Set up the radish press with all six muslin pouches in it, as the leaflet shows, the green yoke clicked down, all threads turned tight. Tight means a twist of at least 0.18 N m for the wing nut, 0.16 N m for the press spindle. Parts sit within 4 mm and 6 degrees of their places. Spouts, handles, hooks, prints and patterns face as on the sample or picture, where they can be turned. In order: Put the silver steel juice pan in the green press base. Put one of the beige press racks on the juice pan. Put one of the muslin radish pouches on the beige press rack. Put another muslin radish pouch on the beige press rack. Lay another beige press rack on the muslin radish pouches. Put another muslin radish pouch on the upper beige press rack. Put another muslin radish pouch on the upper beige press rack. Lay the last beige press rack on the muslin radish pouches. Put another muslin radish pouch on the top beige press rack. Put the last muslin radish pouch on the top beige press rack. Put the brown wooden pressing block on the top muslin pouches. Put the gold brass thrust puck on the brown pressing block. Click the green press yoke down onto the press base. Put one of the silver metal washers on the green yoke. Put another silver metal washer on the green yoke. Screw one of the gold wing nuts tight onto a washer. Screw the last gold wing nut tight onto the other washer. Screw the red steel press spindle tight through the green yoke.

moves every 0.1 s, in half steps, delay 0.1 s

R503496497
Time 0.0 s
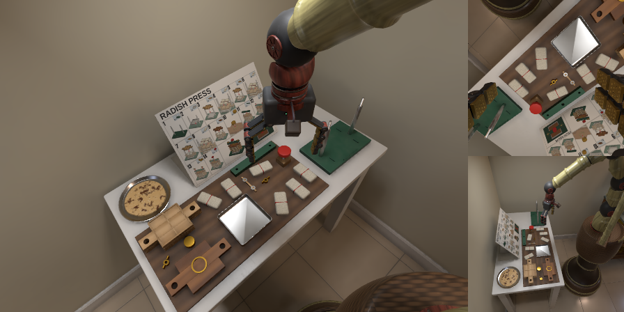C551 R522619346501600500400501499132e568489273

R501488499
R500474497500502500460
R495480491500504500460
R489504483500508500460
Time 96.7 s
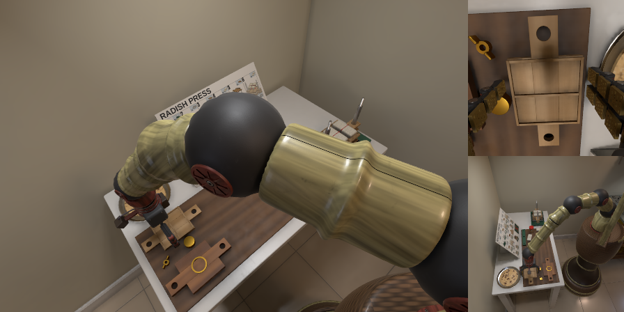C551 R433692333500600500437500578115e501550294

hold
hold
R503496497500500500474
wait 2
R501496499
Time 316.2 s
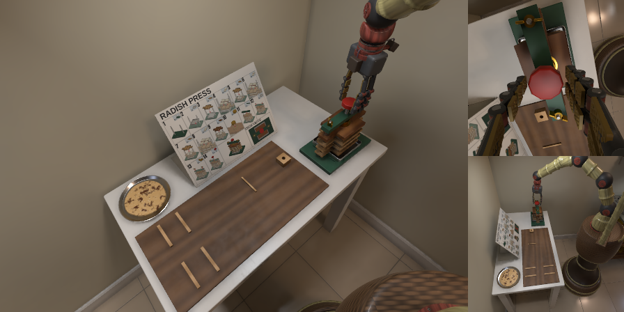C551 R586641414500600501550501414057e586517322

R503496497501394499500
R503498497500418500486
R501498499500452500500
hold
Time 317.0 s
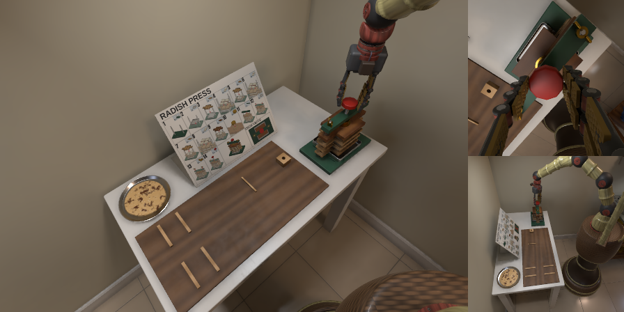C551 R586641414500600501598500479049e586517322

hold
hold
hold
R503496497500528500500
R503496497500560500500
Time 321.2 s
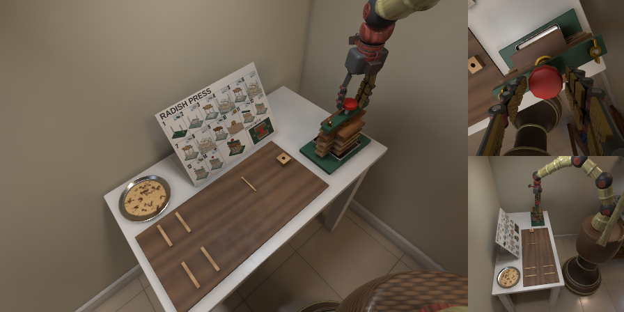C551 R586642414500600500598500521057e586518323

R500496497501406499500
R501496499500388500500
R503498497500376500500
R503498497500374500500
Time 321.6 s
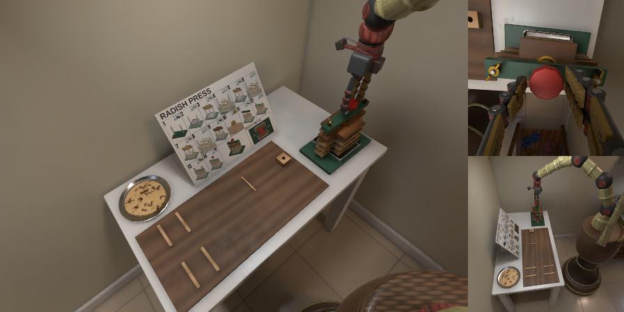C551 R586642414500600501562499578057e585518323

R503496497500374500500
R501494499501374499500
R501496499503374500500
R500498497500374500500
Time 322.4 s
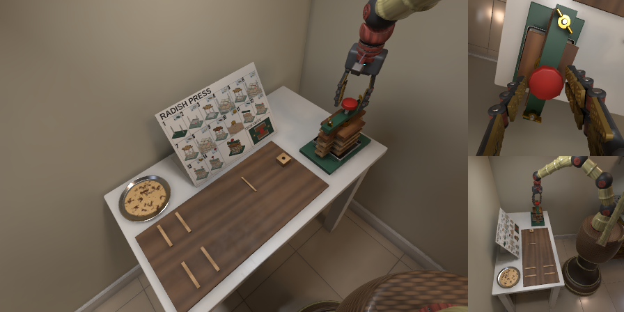C551 R586642414500600501410499544057e586518323

R501496499501374499500
R501496499501374499500
R501496499501374499500
R503496497500374500500
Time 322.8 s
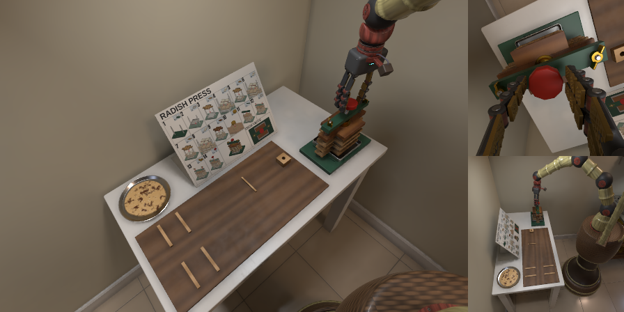C551 R586642414500600501409500458057e586518322

R503498497500374500500
R503498497501374499500
R501496499501374499500
R500494497501374499500
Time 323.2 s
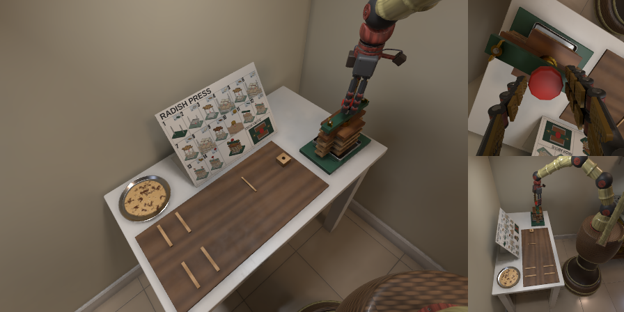C551 R586642414500600501475500403057e586518323

R501496499501374499500
R503498497501374499500
R503498497501372499500
R501496499500376500500
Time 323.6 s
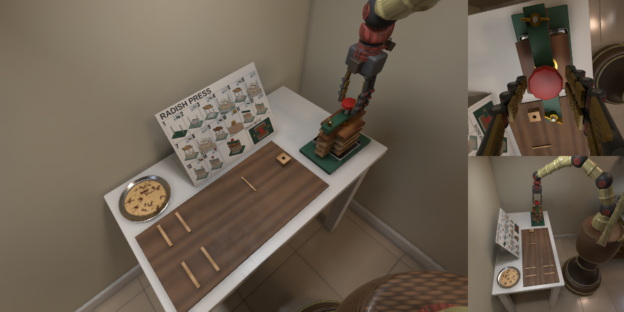C551 R586642414500600501559500420057e586518323

R500496497500394500500
R501496499500418500486
R502496496501454501500
R503496497501482501500
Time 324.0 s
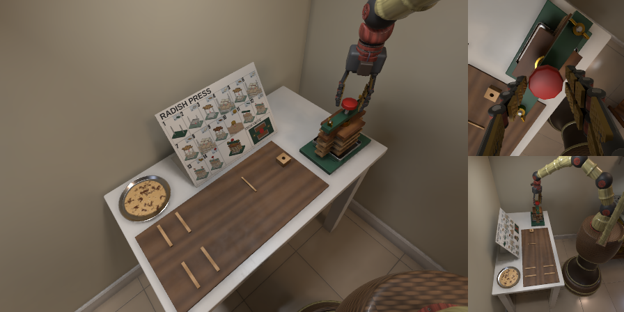C551 R586642414500600500597500476057e586518323

hold
hold
hold
hold
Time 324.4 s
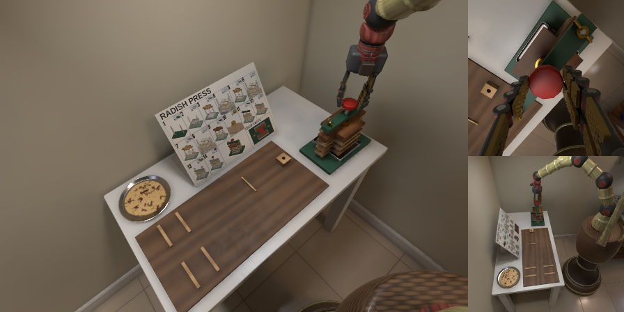C551 R586642414499600501598501479049e586518322

hold
hold
hold
R501496499500530500500
R501496499500562500500
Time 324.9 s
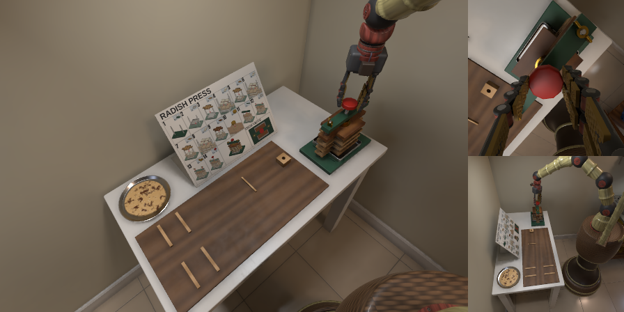C551 R586642414500600501597501478048e586518323

R503498497500594500500
R503498497499612501500
R503498497499624501500
R503498497499626501500
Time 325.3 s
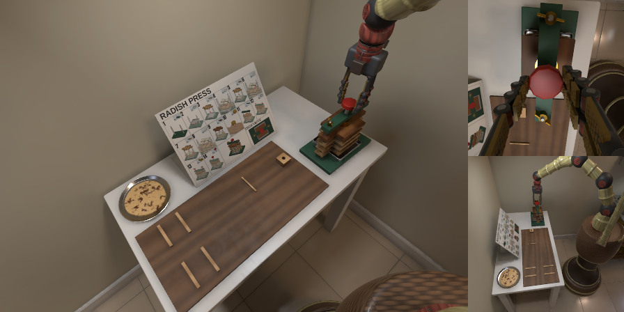C551 R586642414500600501561501421048e586518322

R503498497499626501500
R503498497499626501500
R503498497499628501500
R503498497499628501500
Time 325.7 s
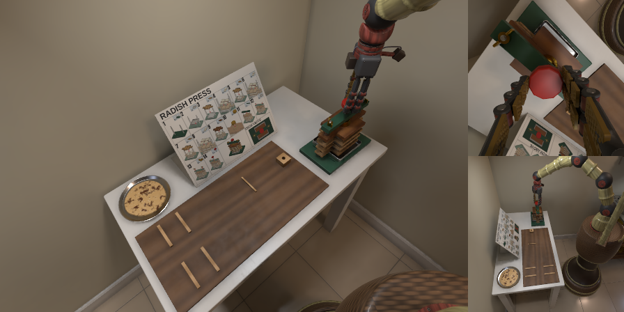C551 R586642414500600501477501403048e586518323

R503498497499626501500
R502498496499626501500
R502498496499626501500
R502498496500628503500
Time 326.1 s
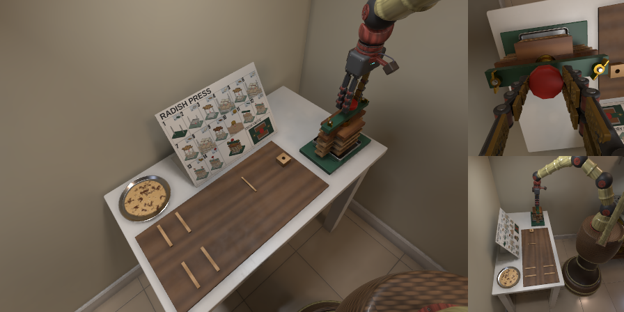C551 R586642414501600501410501457048e586518323

R502498496500628503500
R502498496498626504500
R502496496498626504500
R502496496500626503500
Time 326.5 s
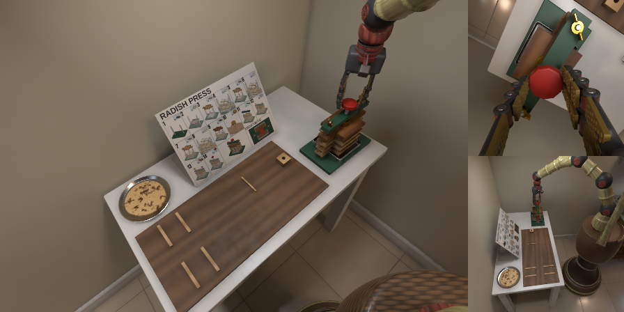C551 R586642414501600501410500543048e585518323

R502496496500628503500
R502496496501628504500
R502496496501628504500
R500496497501626501500
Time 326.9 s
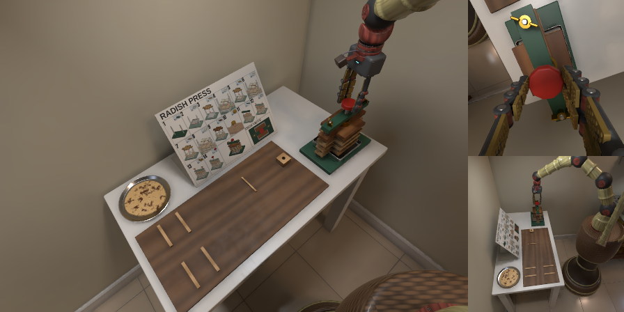C551 R586642414500600500477500597048e586518323

R500496497501626501500
R500496497501626501500
R500496497501628501500
R501496499500624500500
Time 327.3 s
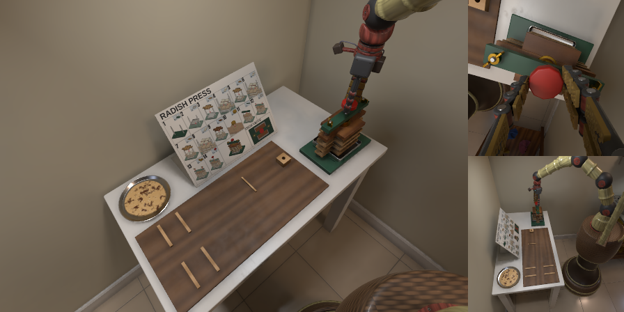C551 R586642414500600501561500579048e586518323

R501496499499606501500
R501496499500582503510
R501496499501548501509
hold
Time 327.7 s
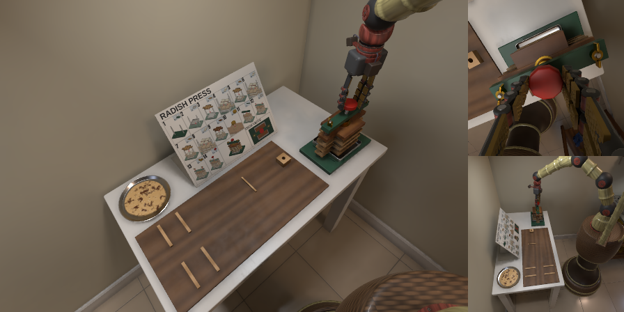C551 R586643414500600501597500523048e586518323

hold
R503498497499500501500
hold
hold
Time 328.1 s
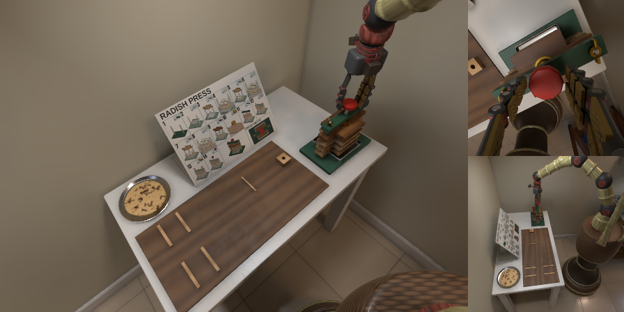C551 R586643414500600501598500519057e586518323

hold
R500496497500472500500
R500496497500444500500
R501496499501414499500
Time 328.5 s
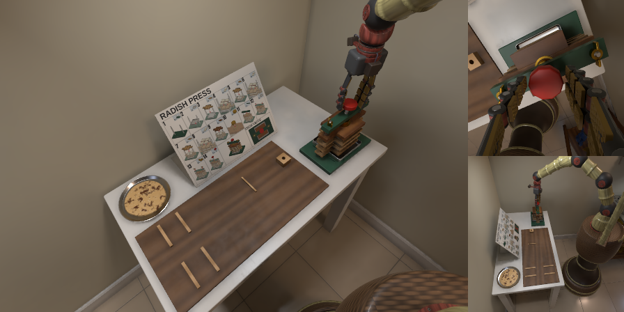C551 R586643414500600500595500531057e586518323

R503496497501396499500
R503496497501386499500
R502496496500384500500
R501496499500384500500
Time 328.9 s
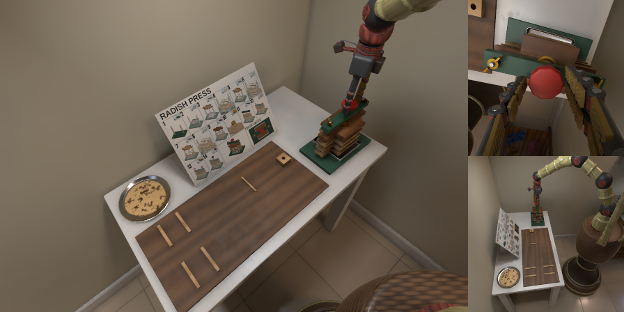C551 R586642414500600501551499586057e586518323

R501498499500384500500
R501498499501384499500
R503496497501384499500
R502496496501384499500
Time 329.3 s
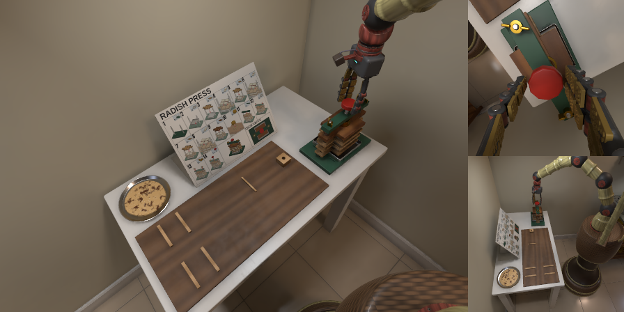C551 R586643414500600501471499596057e586518323

R502496496500384500500
R501498499500384500500
R503496500500386500500
R503496497501386499500
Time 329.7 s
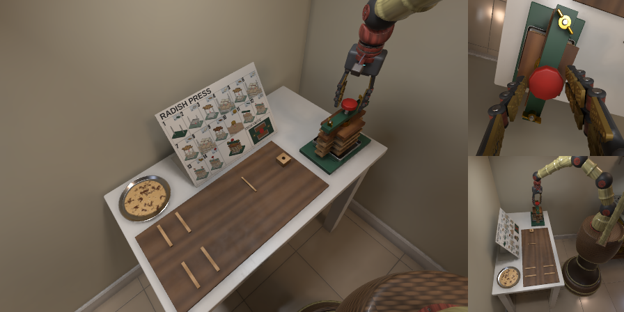C551 R586643414500600501411500545057e586518323

R503496497501388499500
R502496496501402499500
R500496497500424500486
R501496499500456500500
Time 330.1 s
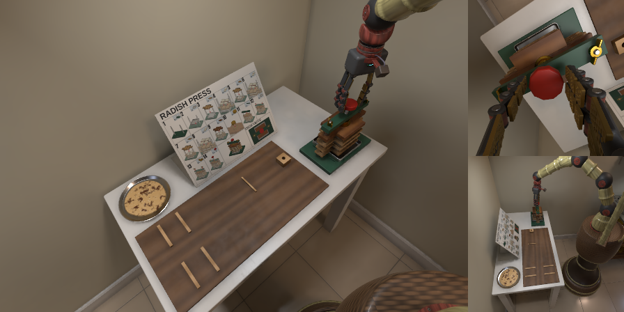C551 R586642414500600501404500474057e586518323

hold
hold
hold
hold
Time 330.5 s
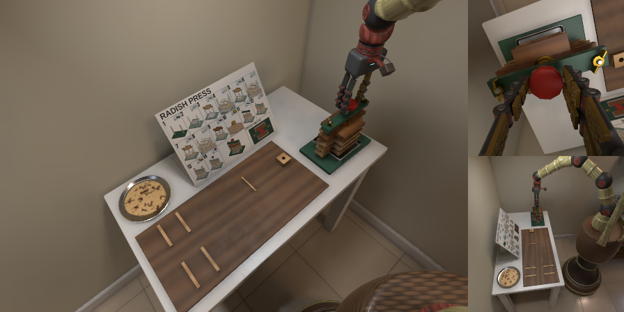C551 R586642414500600501408500462049e586518323

hold
hold
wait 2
R500498497500528500500
R500498497500562500500
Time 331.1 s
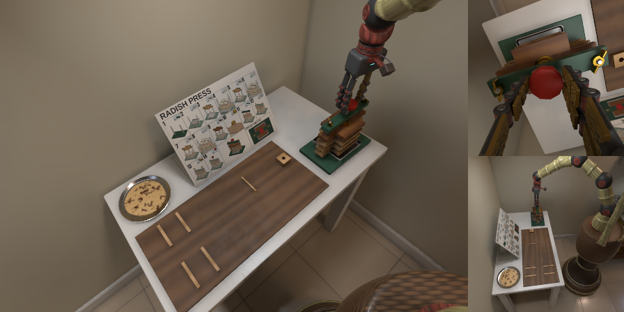C551 R586642414500600501407500463048e586518323

R500498497501594501500
R501498499500614503500
R501498499500624503500
R501498499500624503500
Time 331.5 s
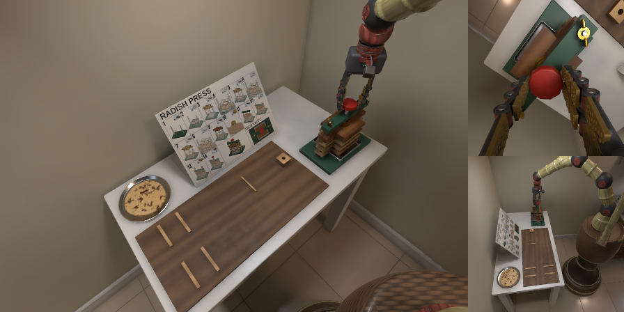C551 R586643414500600501405500530048e586518323

R503498497500606503500
R503498497500586503500
R503498497501568501500
R503496497500556500500
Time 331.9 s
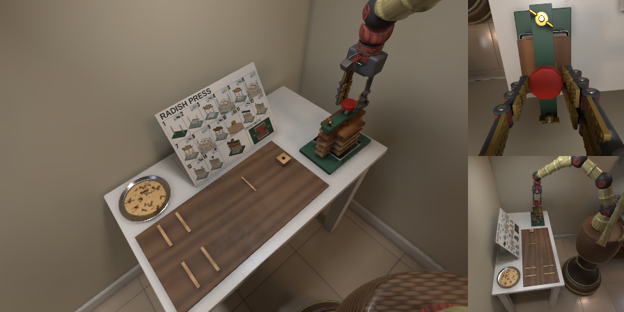C551 R586643414500600500447500585048e586518323

R501496499500550500500
R503496497500548500500
R503496497500548500500
R503498497500550500500
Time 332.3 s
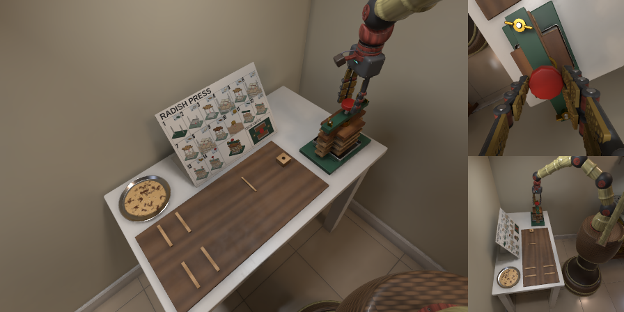C551 R586643414500600500480500598048e586518323

R503496497500550500500
R503496497500548500500
R503496497500538500500
R503496497500492500500
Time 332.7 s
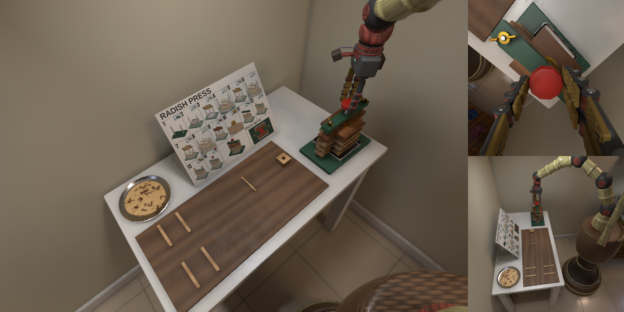C551 R586643414500600501513500599048e586518323

hold
R503496497500486500500
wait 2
R503496497500502500500
R503496497500508500500
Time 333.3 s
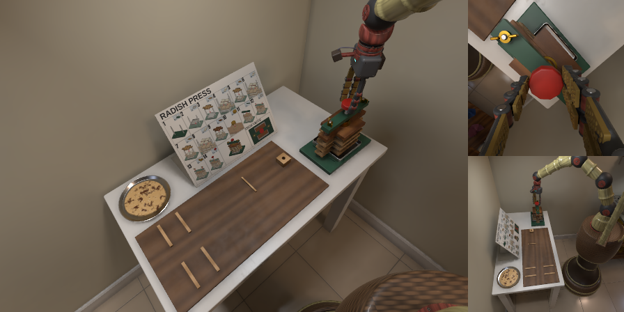C551 R586643414500600500507500600048e586518323

R503496497500512500500
R503496497500512500500
hold
hold
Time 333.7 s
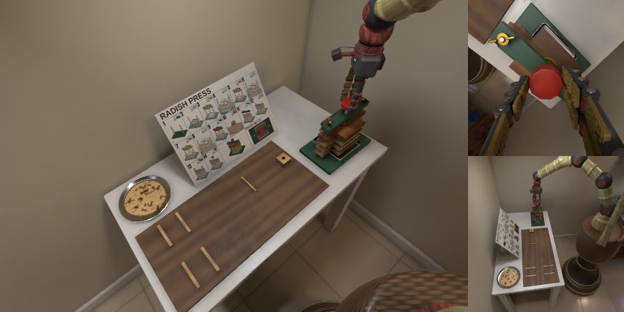C551 R586643414500600501513499599048e586518323

hold
hold
hold
R503496497500502500514
R503496497501504501500
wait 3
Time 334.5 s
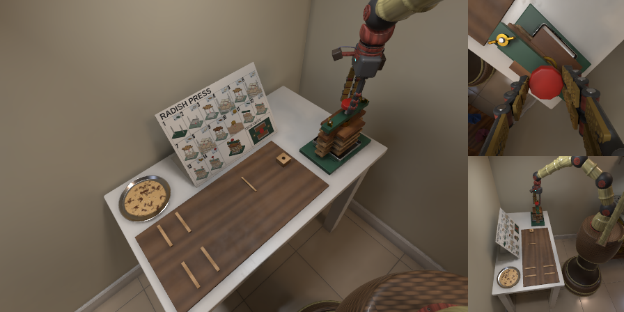C551 R586643414499600501514499599048e586518323

hold
hold
hold
hold
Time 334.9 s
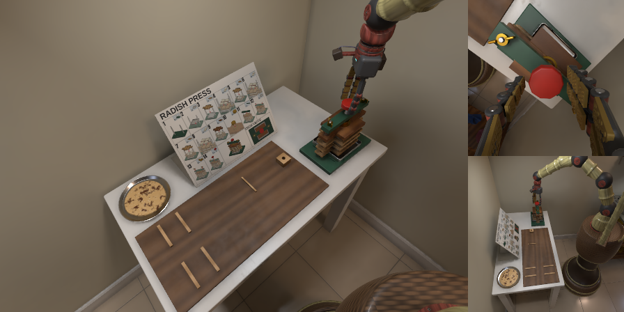C551 R586643414499600501515499599062e586518323

R500482497
R502464496499500499528
R502438493
R502426485
R501426463
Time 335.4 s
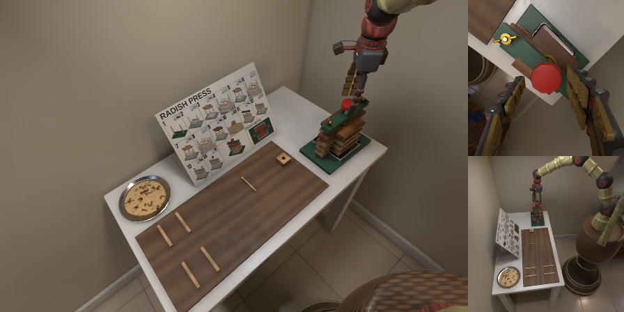C551 R586637413500600500515500599063e586515320

R502438441
R500456418
R501470407
R501480404
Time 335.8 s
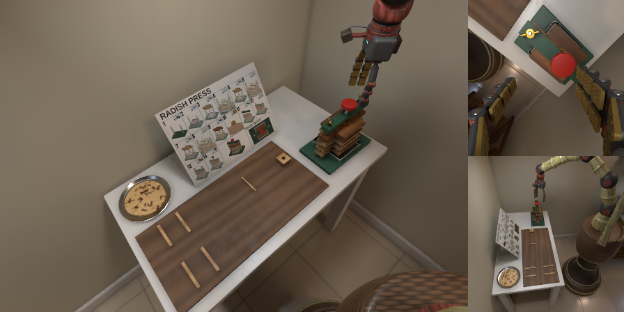C551 R586624403500600501515499599091e586505308

R503484415
R501486434
R500490450
R501492469
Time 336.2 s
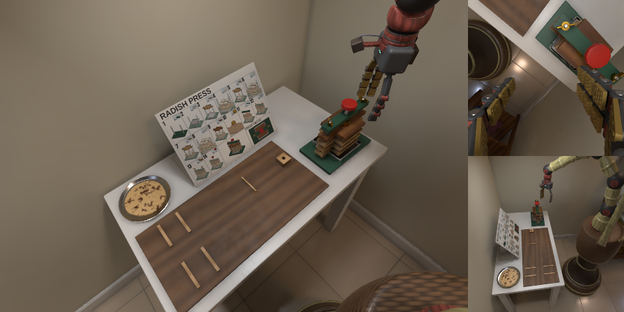C551 R586621386500600501515499599090e586498294

R502494479
hold
hold
R503496497
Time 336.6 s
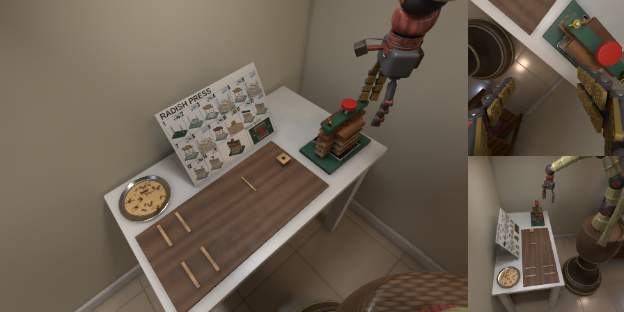C551 R586620381500600501515499599090e586496291

hold
hold
hold
hold
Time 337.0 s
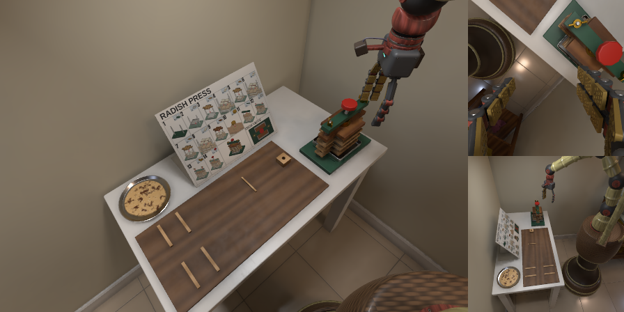C551 R586620381500600500515500599090e586496291

hold
hold
hold
hold
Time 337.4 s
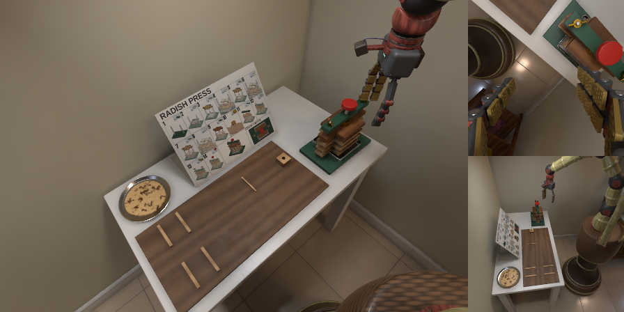C551 R586620381500600500515500599090e586496291

done
